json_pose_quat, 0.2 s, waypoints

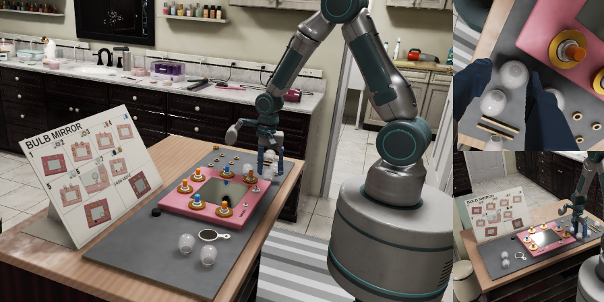R 455 76 52, 0 0 -100, 78 63 0, 54. Base. Camera -321 1061 609, 65 -67 -37, -70 -71 6
{"arm": {"position": [0.455, 0.076, 0.052], "rotation": [0.001, 0.430, 0.903, 0.000], "gripper": 0.054}, "base": [0.000, 0.000, 0.000]}

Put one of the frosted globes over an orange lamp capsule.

{"arm": {"position": [0.454, 0.075, 0.041], "rotation": [0.002, 0.430, 0.903, 0.001]}}
